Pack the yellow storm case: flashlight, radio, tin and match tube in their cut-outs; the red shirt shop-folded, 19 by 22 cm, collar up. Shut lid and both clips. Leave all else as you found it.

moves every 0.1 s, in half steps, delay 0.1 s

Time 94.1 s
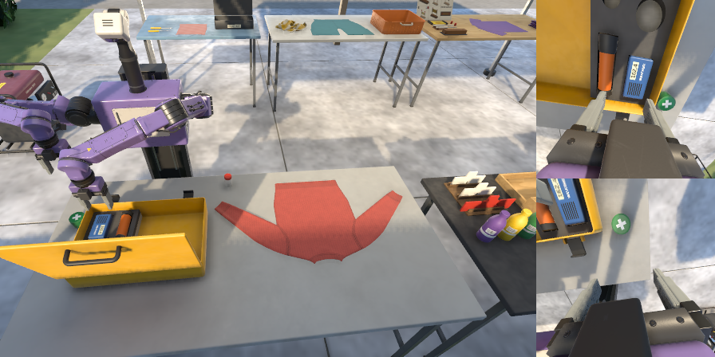C544 R313697456500600500401500485094e242655498 L355709424500600500400500491068e424638470

R503518476e505500484 L596502547502512500500e606474516
R501518474500494500500e505496484 L596502547502512500500e601476524
R501518476500494500497e504496486 L596502547502512500500e599482528
R503518474498492500500e506494486 L598502548502512498500e599486534
R503518474498492500500e506492486 L598502550502512498500e597492537
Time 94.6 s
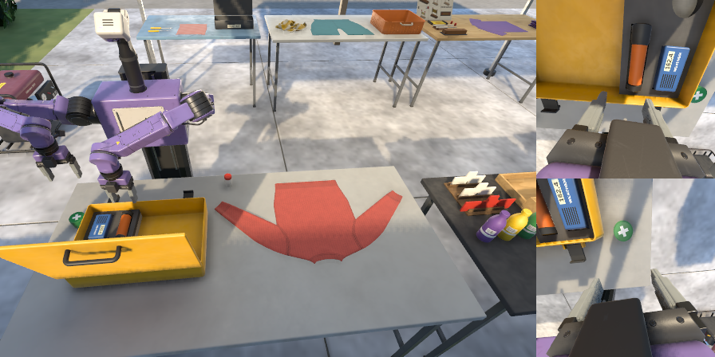C544 R314701451500600500402500480087e243654495 L375710433499600499400499500065e446632474

R503518476e506492486 L600502548502512498500e595494541
R503518476500494500496e506492486 L598502548500512498500e594498547
R503518476500494500500 L598502548500512498500e594504551
R503518476500492500500 L598502548500512498497
R503518474500492500500 L598502548502512500500
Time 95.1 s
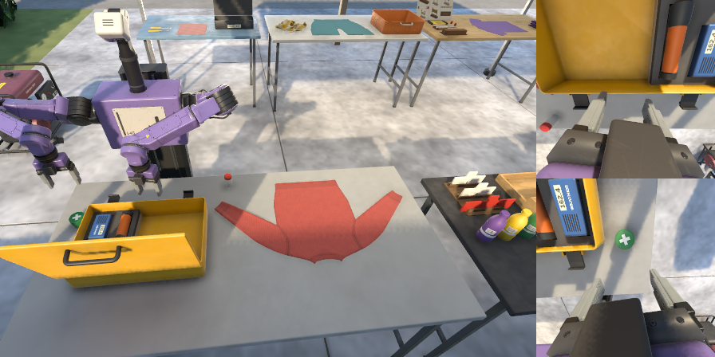C544 R315705445500600500403500475083e245652492 L396710443500600499400500509065e466631483

R503518476500492500497 L598502548502512500500
R501518474 L598502548502512500500e585526573
R501518476500494500500 L598502546502512498500e583534577
R501518474498494500500 L598502548502512498500e579542583
R503518474498492500497 L598502546502512498500e575546589
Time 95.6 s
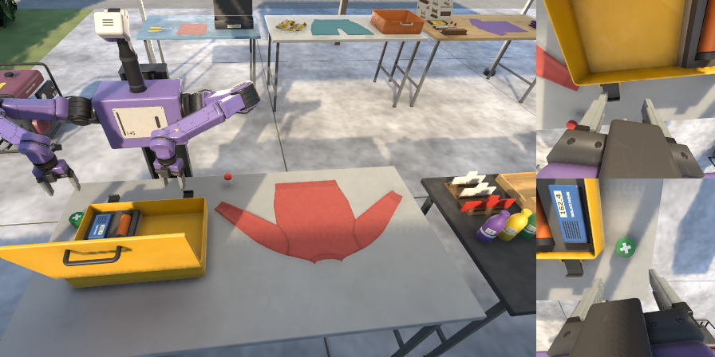C544 R315708441500600500404500470080e247650489 L414710452499600499401499517062e485635498

R503518474 L600502548500512498500e569552597
R503518476500494500500 L596502545500512498500e563562596
R501516480500494500500 L585502541500512498500
R501512484 L567502532502510498500
R500506490 L541500519
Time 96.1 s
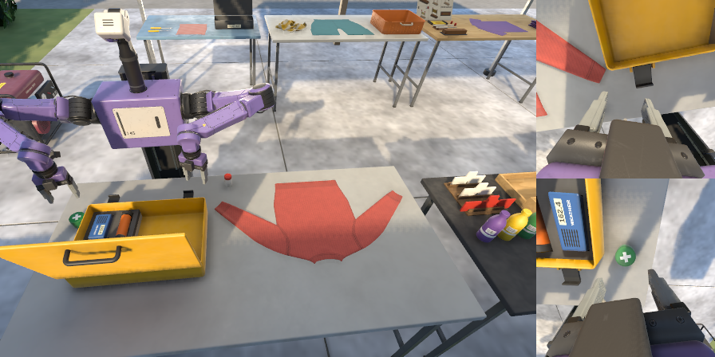C544 R315712435500600500406500466077e249649485 L435711462499600499403499525062e500647518

R500504494500498500500 L520500509
hold
hold
hold
hold
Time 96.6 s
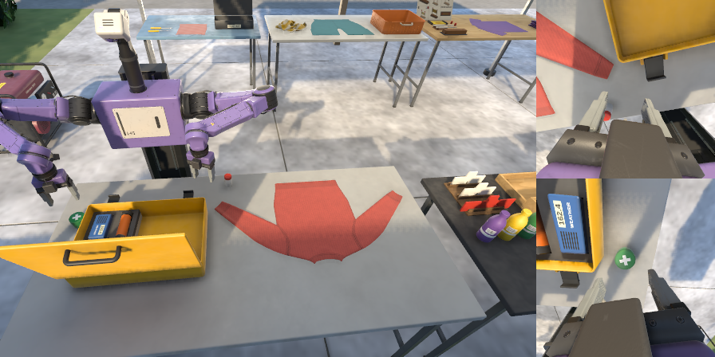C544 R316714433500600500407500464077e249649484 L441711465500600500404500529062e502651523

hold
R500514500
R500532500
R500556502
R500572502500500500497
R500584502
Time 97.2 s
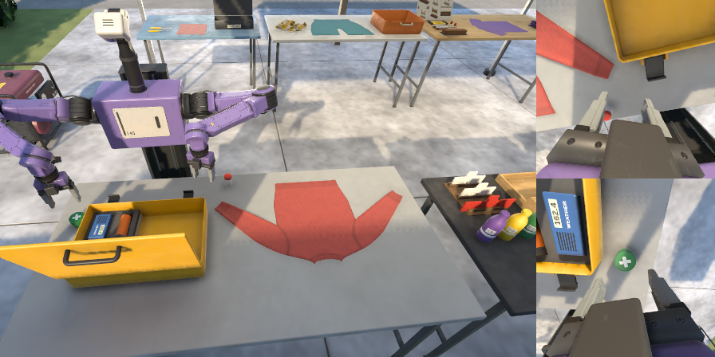C544 R316718433500600500407500464077e250650483 L442711465500600500404500529062e502651523

R500588500e503526482
R500588500
R500584500
R500572500
R500558500
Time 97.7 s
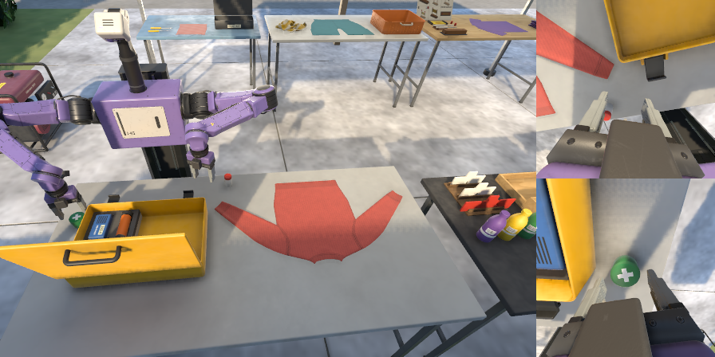C544 R316736434500600500407500464074e251654479 L442711465500600500404500529062e502651523

R500534500
R500516500
hold
hold
hold
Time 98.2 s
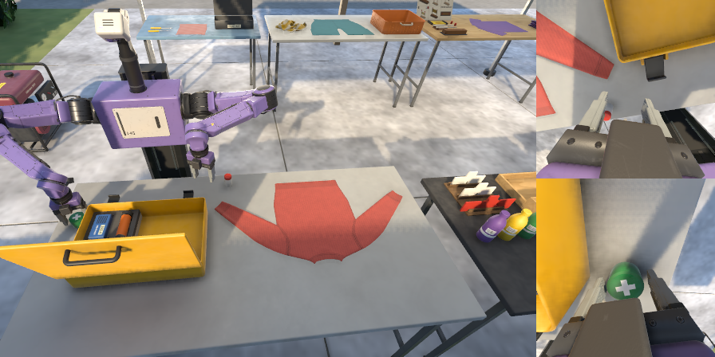C544 R316744433500600500407500464074e252655477 L442711465500600500404500529062e502651523

R500500502500500500495
hold
R500500500500500500495
R500500500500500500495
R500500500500500500495
R500500500500500500495
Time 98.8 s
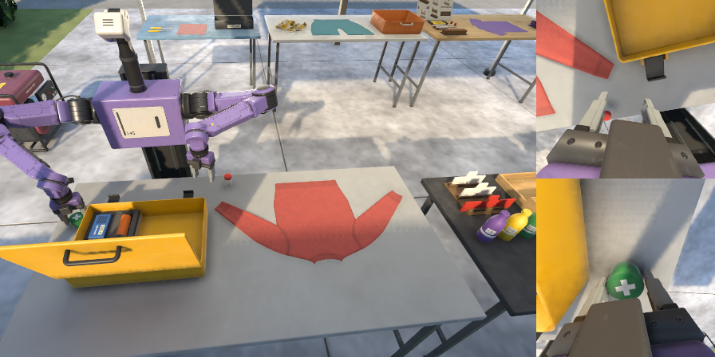C544 R316744434500600500407500464064e252655477 L442711465500600500404500529062e502651523

R500500500500500500495
R500500500500500500495
hold
R500500500500500500495
hold
R500500500500500500504
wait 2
R500480500
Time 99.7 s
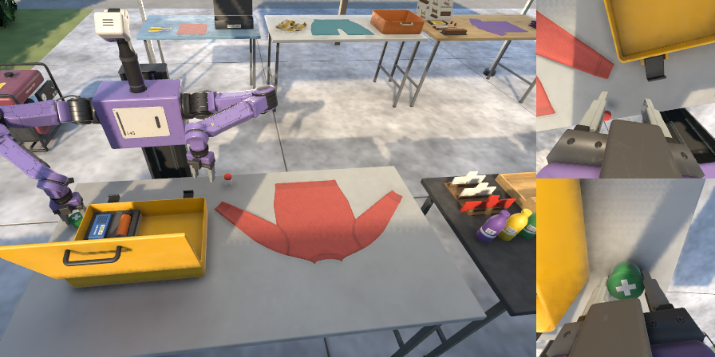C544 R316744434500600500407500464056e252655477 L442711465500600500404500529062e502651523

R500456500
R500426500
R502406500e487484526
R502396498
R506396492500502500500
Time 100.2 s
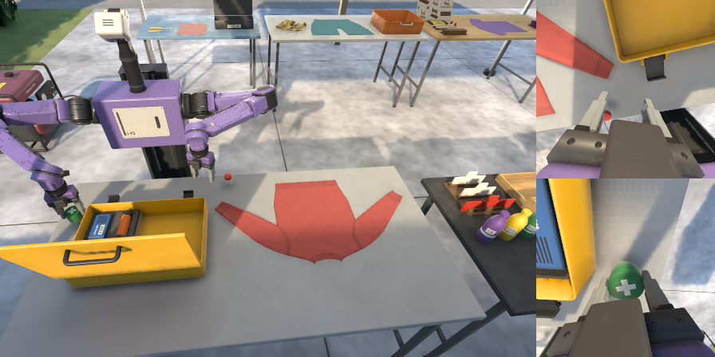C544 R316732433500600500407500464056e250653480 L442711465500600500404500529062e502651523

R517406473500506500500
R532418451502510500500
R546438432502512500500
R557458422500512500500e570452438
R561478416498514500500e576466433
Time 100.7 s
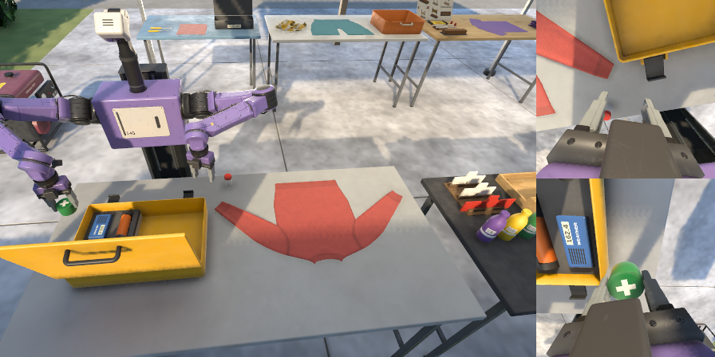C544 R321714425500600501405500469056e255644478 L441711465500600500404500529062e502651523

R565492414498514500500e580478433
R567498414498516500500e584484433
R567502412498516500500
R567500412498516498500
R567500412498514498500
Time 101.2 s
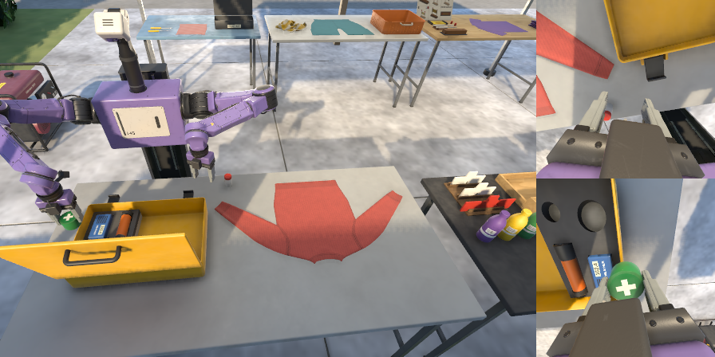C544 R335712407499600501402499480056e273639463 L442711465500600500404500529062e502651523

R567500412498514498500
R565504412498514500500e598524451
R561522414e596540453
R553540422498506500500e588552459
R534556445e561550470
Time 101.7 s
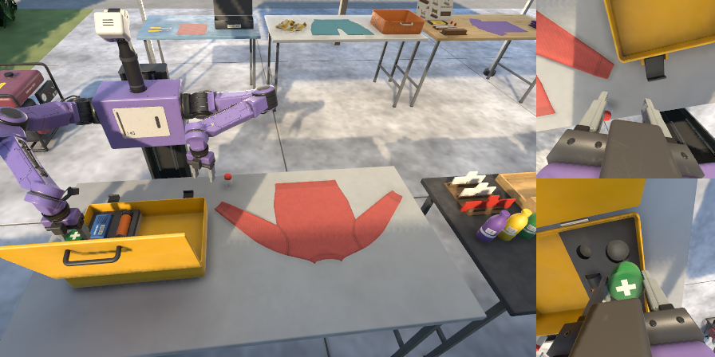C544 R349713389500600501401500489056e293641452 L442711465500600500404500529062e502651523

R515556471
R502542490
hold
hold
hold
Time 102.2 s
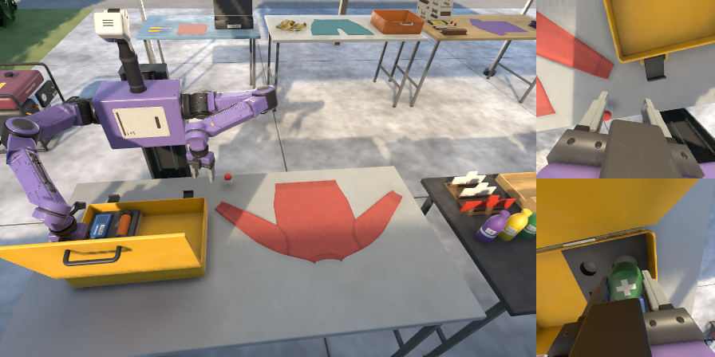C544 R352722384500600500401500489056e301649448 L441711465500600500404500529062e502651523

hold
R498502500
R498506500
R498512500
R500514500
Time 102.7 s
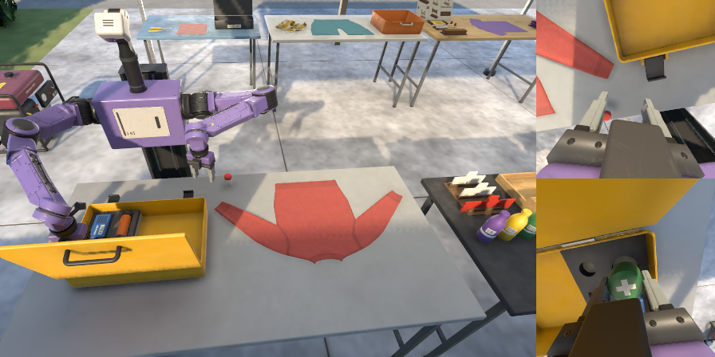C544 R352722384500600500401500489056e301649448 L442711465500600500404500529062e502651523

R500514500
R500514502
R498514502
R498514502
R500514500
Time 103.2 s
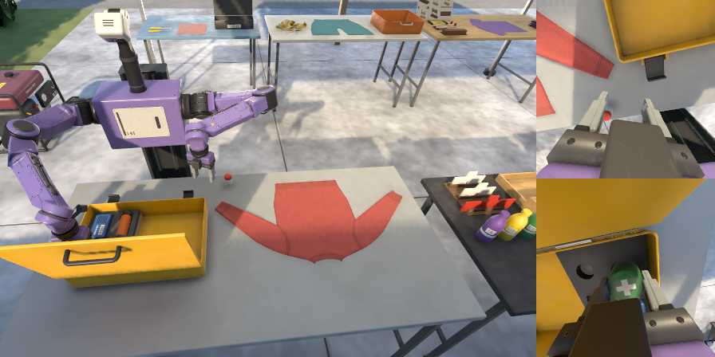C544 R351726384500600500401500489056e301650448 L442711465500600500404500529062e502651523

R500512500
R500512500
R500512500
R500514500
R500512500
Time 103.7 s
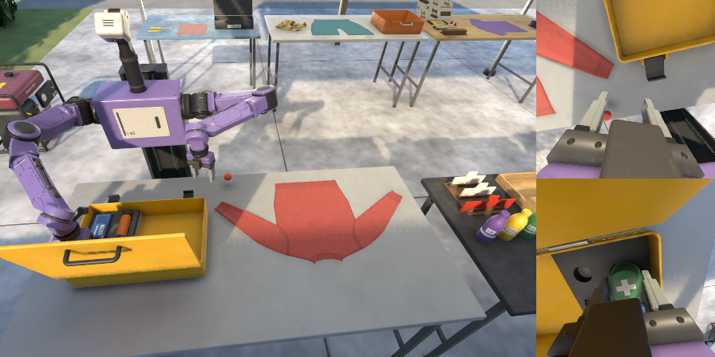C544 R351729384500600500401500489056e302651448 L442711465500600500404500529062e502651523

R500512500
R500512500
R500512500
R500512500
R500512500
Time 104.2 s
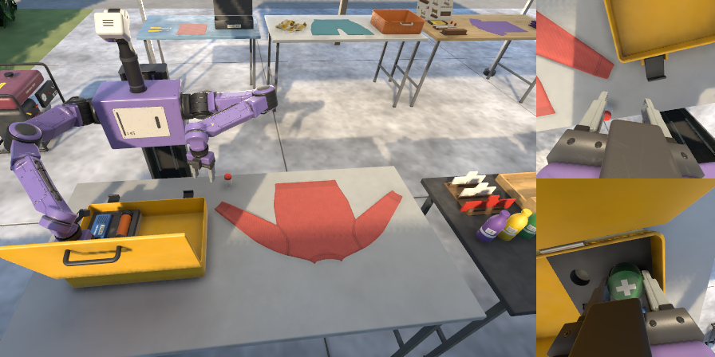C544 R351732384500600500401500489056e302652447 L442711465500600500404500529062e502651523

R500512500
R500512500
R500512500
R500514502
hold
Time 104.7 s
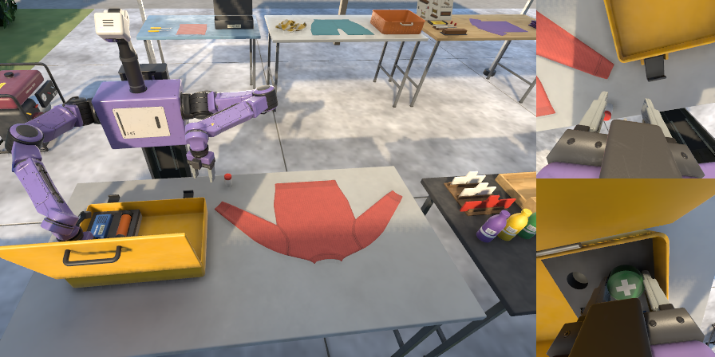C544 R352734384500600500401500489056e302654447 L442711465500600500404500529062e502651523

R500500500
hold
hold
hold
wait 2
R500498502500500500510
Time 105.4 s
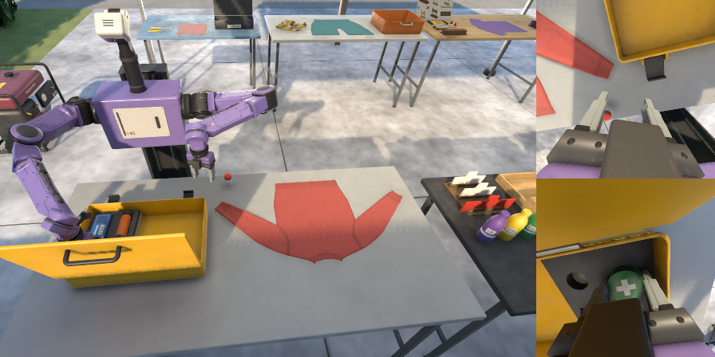C544 R352734384500600500401500489056e303654447 L442711465500600500404500529062e502651523

hold
hold
hold
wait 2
R498478500
R498456500
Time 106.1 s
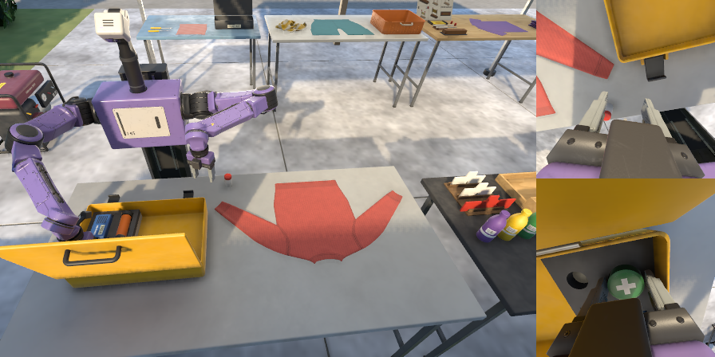C544 R352734384500600500401500489066e302654447 L442711465500600500404500529062e502651523

R500426504
R500408512
R497398526e475446521
R493400542e465442527
R484418561e447444534
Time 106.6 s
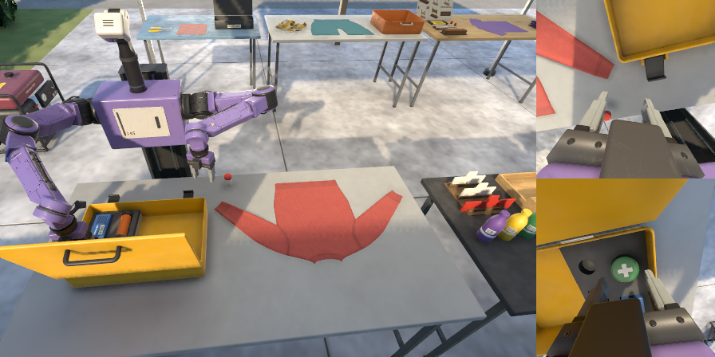C544 R351722385500600500401500489066e300646450 L442711465500600500404500529062e502651523

R473438575e437448540
R463462587e422458545
R455478594502498500500e416466549
R448488600e414474553
R446492602e414482557
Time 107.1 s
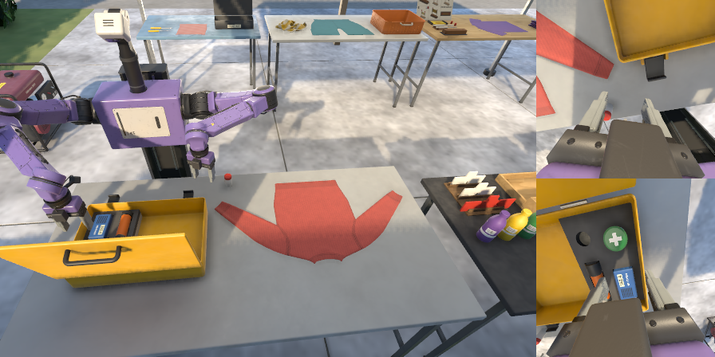C544 R346707401500600499401500489066e286635458 L442711465500600500404500529062e502651523

R446492602502498500500e416490561
R446492602502498500503e418496563
R446492602e420502565
R446492602502498502500e422510567
R446494602
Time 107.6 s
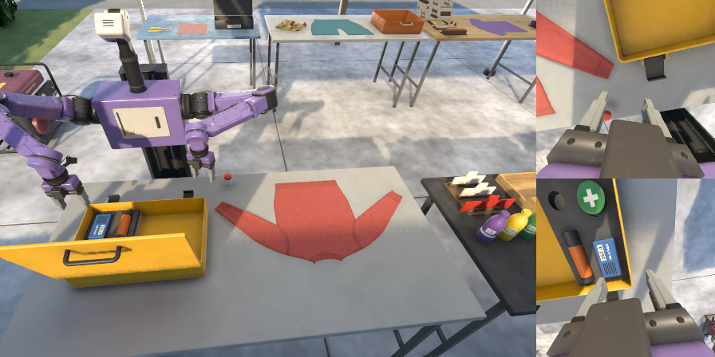C544 R335705422500600499401500488069e268633471 L442711465500600500404500529062e502651523

R448494600502498500500
R455494586502498500500
R463494571
R478498543
hold
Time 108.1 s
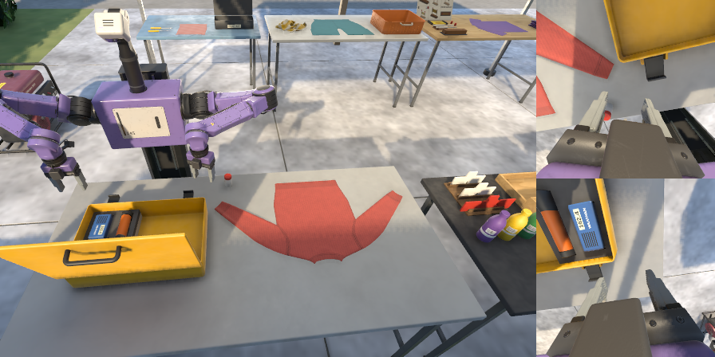C544 R324703441501600499401500486069e253638485 L441711465500600500404500529062e502651523

hold
hold
hold
hold
B500500504
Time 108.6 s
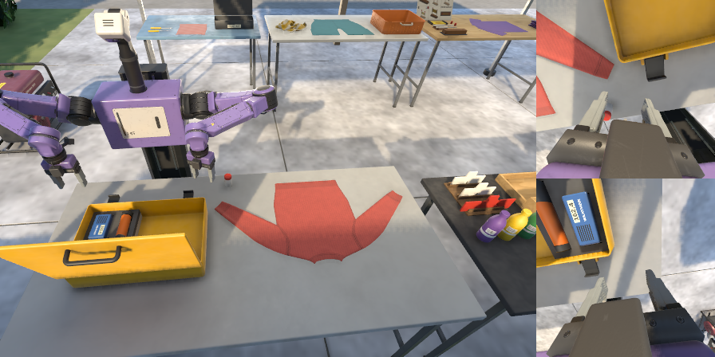C544 R323703444500600500401500486069e252639487 L442711465500600500404500529062e502651523

B500500517
R500500500500498500500 B500500536
B500500553
R504498500 L504500502 B500500564
B500500568
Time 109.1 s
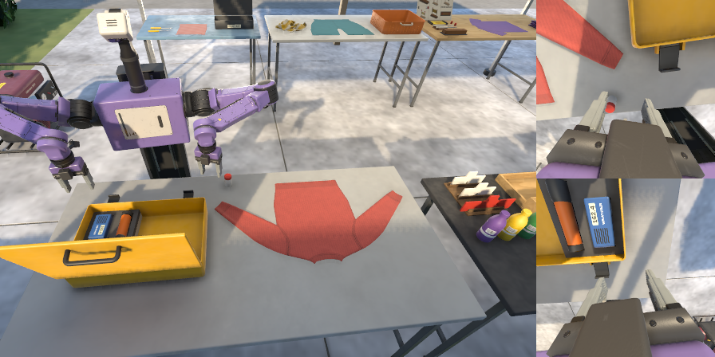C544 R332704440500600500403500477069e257639477 L448711471500600500402500520062e503651534

L502500502 B500500565
B500500555
B500500540
B500500522
hold
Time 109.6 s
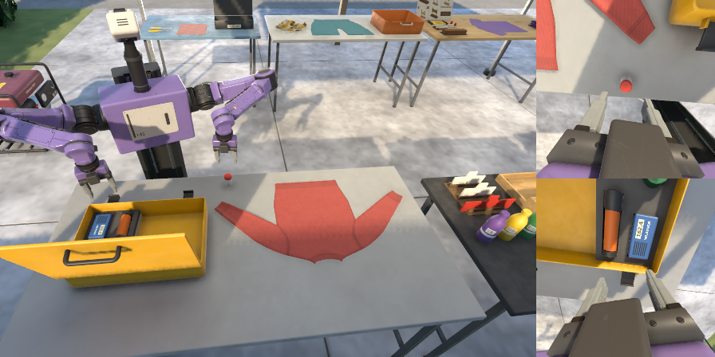C544 R355703435500600500410500457069e274639455 L462711490500600500400500499062e502652563

R496500500 L496500498
hold
hold
hold
L500502500500500500497
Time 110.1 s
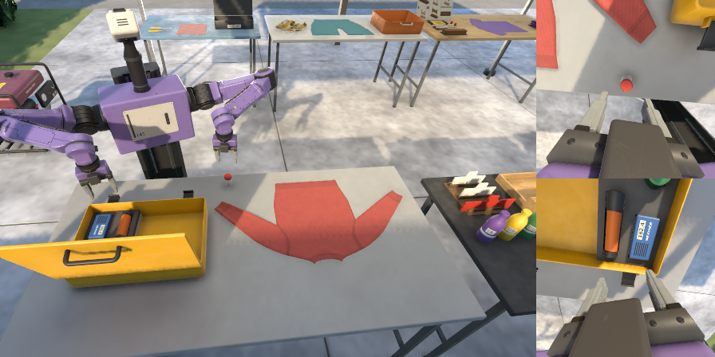C544 R356703434500600500410500456069e275639454 L462711491500600500400500498062e502651564

L500516502500498500500
L498534504500496500497
L498556508500492500500
L498574510500490500500
L498584510500488500500
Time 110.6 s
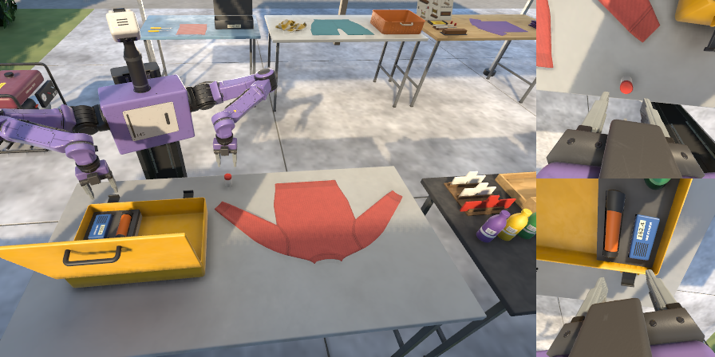C544 R356703434500600500410500456069e275639454 L462716491500600500400500496057e502653564

L498586510500488500496
L498586506
L500584504
L500576502e507522484
L500560502
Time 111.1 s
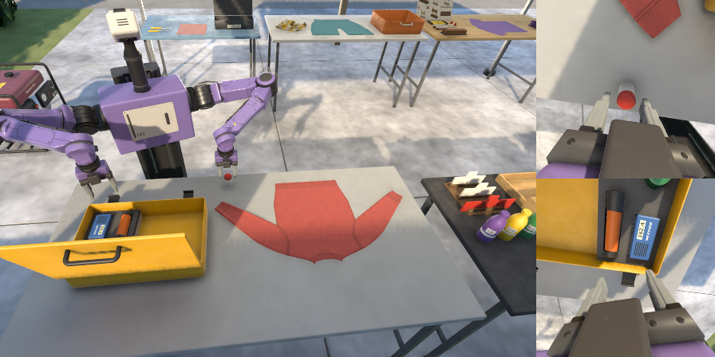C544 R356703434500600500410500456069e275639454 L462735493500600501401500489053e504656562

L500536500
L500516500498500500500
hold
hold
hold
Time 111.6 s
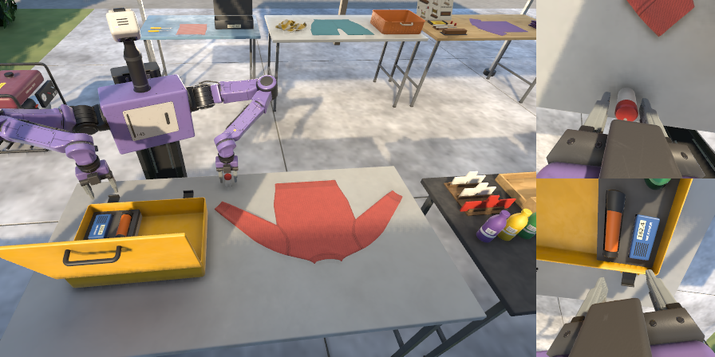C544 R356703434500600500410500456069e275639454 L462742493500600500401500489053e504659560

hold
L500500500500500500495
hold
L500500500500500500495
hold
L500500500500500500495
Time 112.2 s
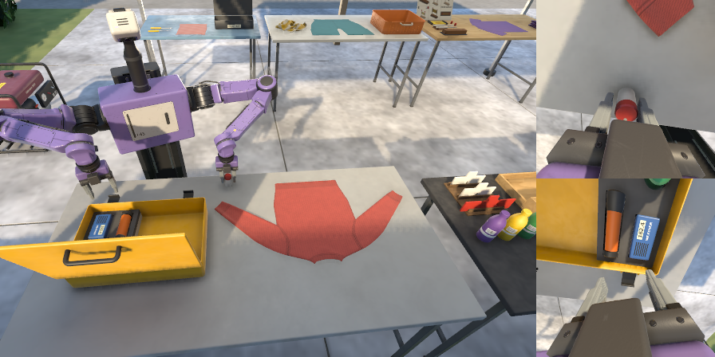C544 R356703434500600500410500456069e275639454 L462742493500600500401500489043e504659560

hold
L500500500500500500495
hold
L500500500500500500495
hold
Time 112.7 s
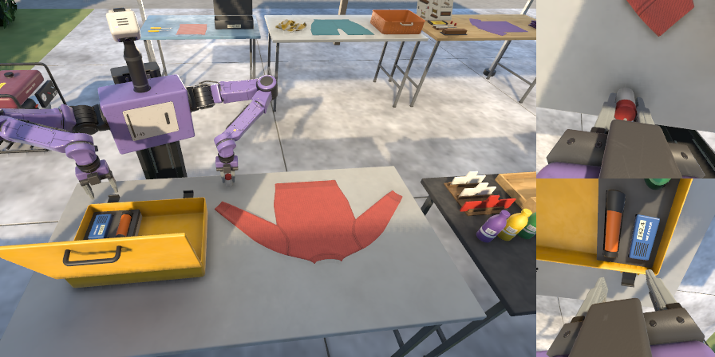C544 R356703434500600500410500456069e275639454 L462742493500600500401500489034e504659560

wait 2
L500482500
L500460500
L500432500
L500416496500498500500
L505416478500492500500
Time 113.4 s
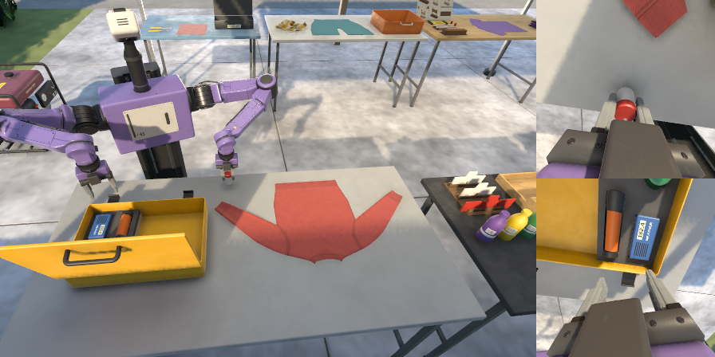C544 R356703434500600500410500456069e275639454 L462736493500600500401500489033e504658562

L512426456500482500500
L518436435502474500500
L523444423502468500500
L523446417500466500500e486454437
L523448417498466500500
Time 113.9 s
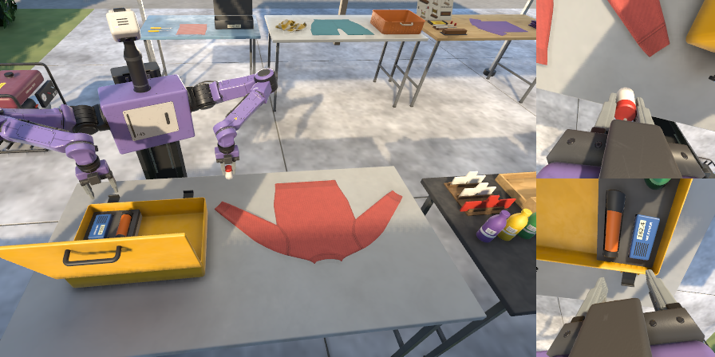C544 R356703434500600500410500456069e275639454 L464722486500600500402500479033e502649556

L523446417498466500500
L523448419498468500500
L519454429498472500500
L514464444498478500500
L509478466500486500500
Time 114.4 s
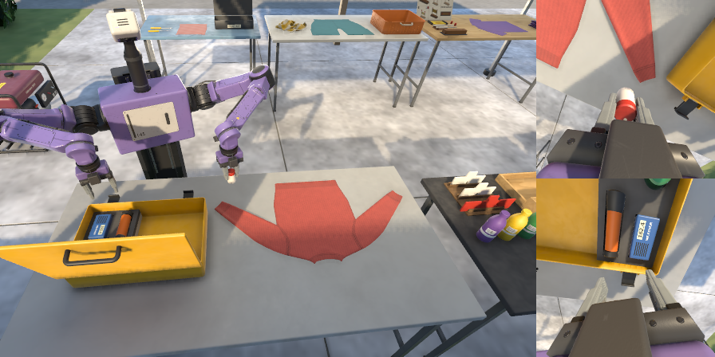C544 R356703434500600500410500456069e275639454 L469710467500600500411500454033e498640544

L505488484500492500500
L502496496
hold
hold
hold
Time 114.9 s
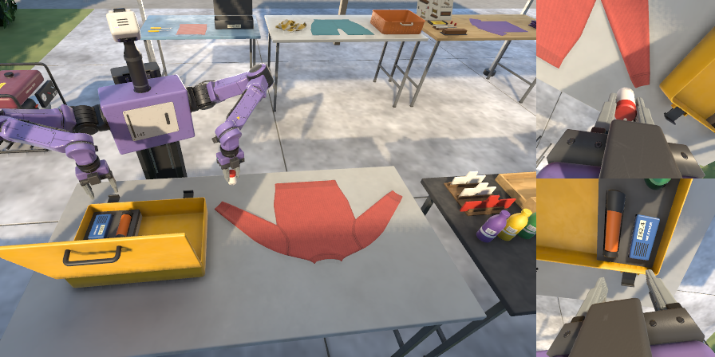C544 R356703434500600500410500456069e275639454 L470707462500600500415500448033e496638541

B500500497
B500500488
L500500500 B500500475
R498500500 L498500498 B500500460
R496500500 B500500448
B500500438
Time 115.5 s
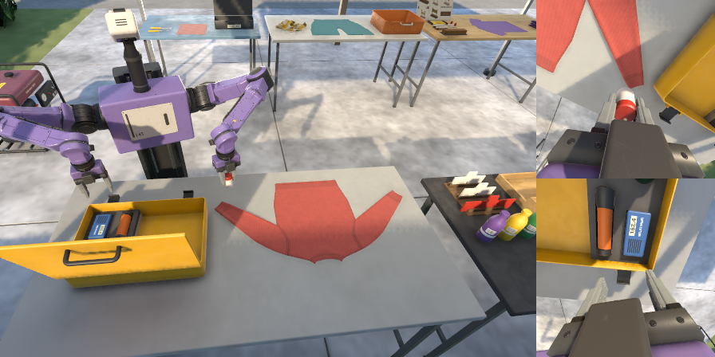C544 R349703435500600500408500462069e269639460 L465707456500600500411500453033e496638533

L496498500 B500500430
R498500502 L498498500 B500500424
Le502506498 B500500421
L498500500 B500500421
B500500423
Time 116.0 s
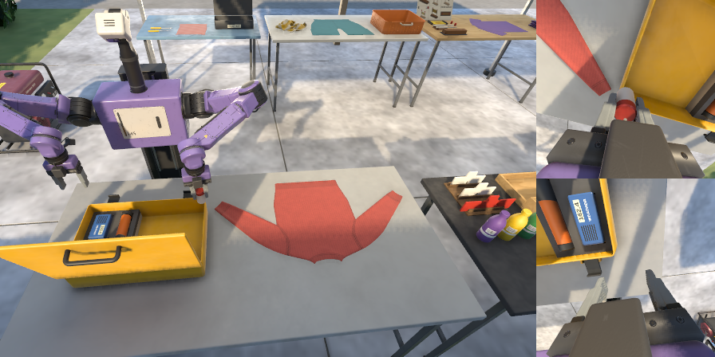C544 R325703443500600500401500483069e251639488 L443707437500600500403500474033e489638501

B500500427
B500500433
B500500442
B500500453
L502500500 B500500466
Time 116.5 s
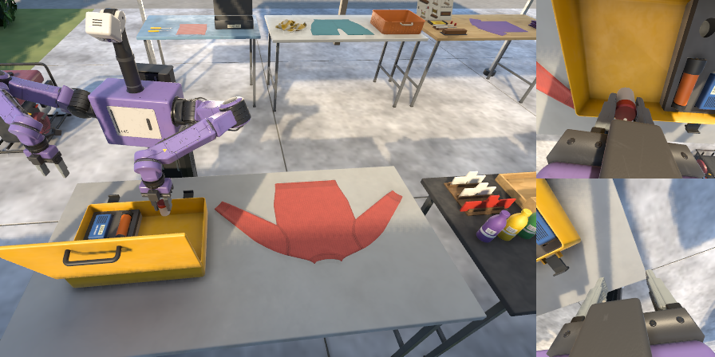C544 R300703458500600500400500509069e241639520 L412707421500600500400500500033e475639472

R502500498 L504500500 B500500479
hold
R504500498 L506500500
L504500500
hold
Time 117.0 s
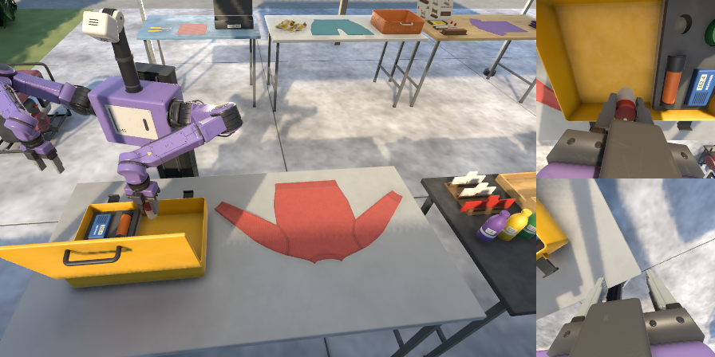C544 R293703464500600500402500518069e240639528 L401707418500600500400500509033e470639465

hold
hold
L487500486500498500500
L473500469500494500500
L454502448500490500500
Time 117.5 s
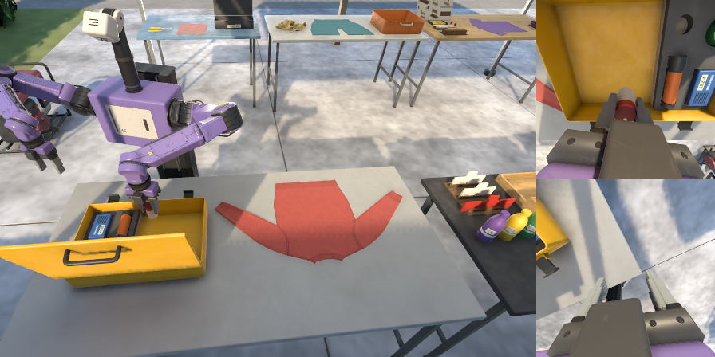C544 R293703464500600500402500518069e240639528 L402707418500600500400500509033e470639465

L438502434500488500500
L431504425498486500500e416502449
L427502421498486500500
L429502421498484502500
L429502421498486502500
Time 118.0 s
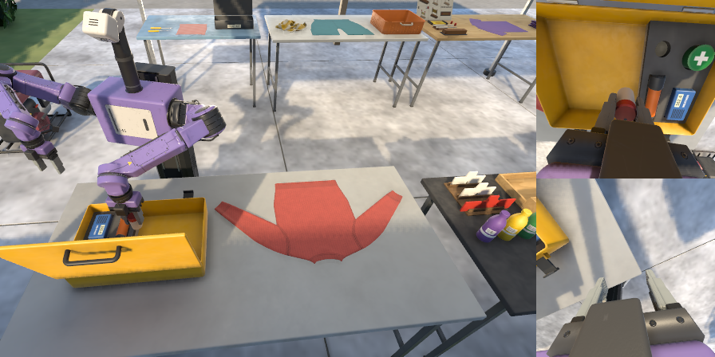C544 R293703464500600500402500518069e240639528 L390708405501600501400501500033e454637456

L429502421498486502500
L429506421498486500500e397532466
L443526426
L458548434
L478562455
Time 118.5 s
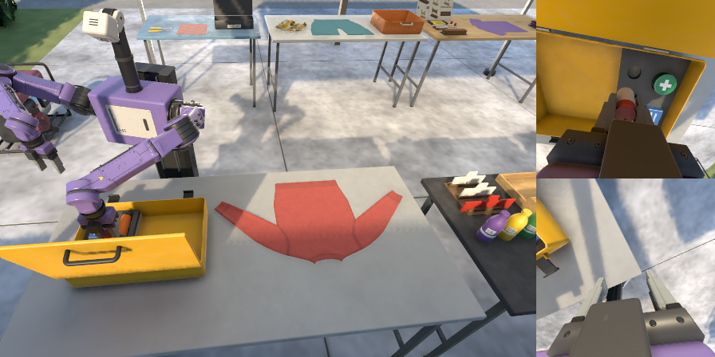C544 R293703464500600500402500518069e240639528 L375709388501600501400501490033e432642448

L491560476
L500542492
hold
hold
hold
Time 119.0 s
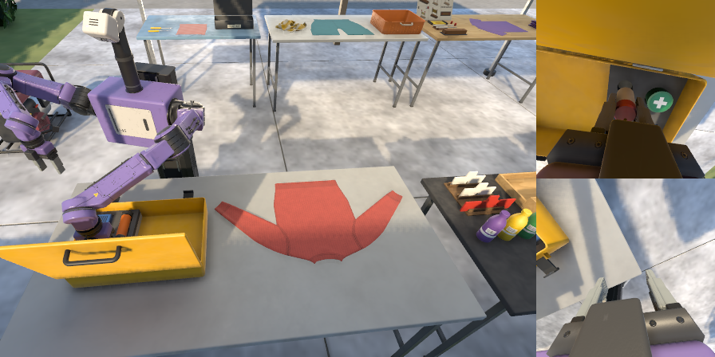C544 R293703464500600500402500518069e240639528 L372719382500600500401500490033e426649445

hold
L500502500
L500506500
L500512500
L500514502
L500514502
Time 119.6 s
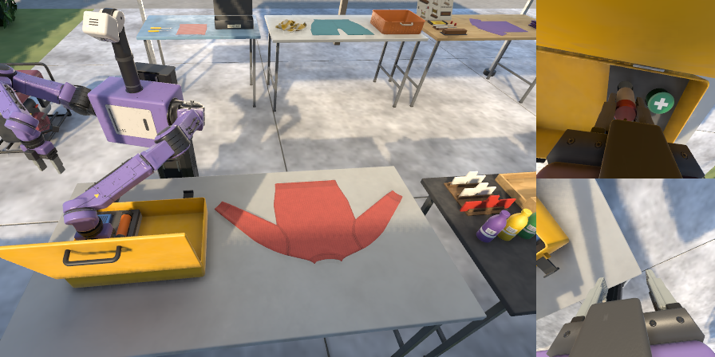C544 R293703464500600500402500518069e240639528 L373721382500600500401500490033e426650445

L500514502
L500514500
L500514500
L500514500
L500514500
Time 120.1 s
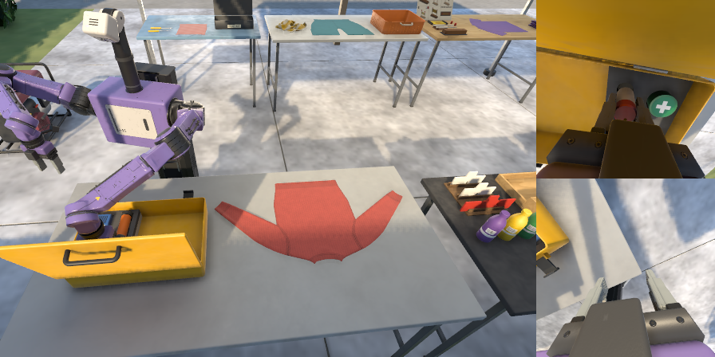C544 R293703464500600500402500518069e240639528 L373724383500600500401500490033e426651445

L500514502
L500512502e504510498
L500512500
L500512500
L500514500
